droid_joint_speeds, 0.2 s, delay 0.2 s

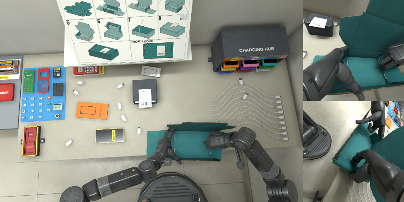R joints 48 37 -37 102 73 -98 -41, 439 -186 864, -2 -26 -97, 6 96 -26, 31, tips 15 25 124, 24 71 125, 6 71 125, -10 41 62, -21 40 56. L joints 65 43 -86 118 27 -43 119, 447 -7 869, -2 -77 -63, -99 -8 14, 96, tips 12 35 110, 26 -137 104, 2 -138 115, -9 -33 67, -20 -34 63. Torso joints 266. Base. Camera 421 124 1984, 22 -1 -98, -6 -100 0

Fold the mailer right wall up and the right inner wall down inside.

[0.00, 0.00, 0.00, 0.00, 0.00, 0.00, 0.00, 0.85, 0.000, 0.015, -0.005, 0.000, -0.005, -0.005, 0.000, -0.005, -0.005, 0.001, -0.003, -0.012, -0.001, 0.005, -0.010, 0.01, -0.02, 0.00, -0.04, 0.02, 0.01, -0.01, 0.00, 0.000, 0.000, 0.000, 0.000, 0.000, 0.000, 0.000, 0.000, 0.000, 0.000, 0.000, 0.000, 0.000, 0.000, 0.000, 0.000, 0.000, 0.000, 0.00]
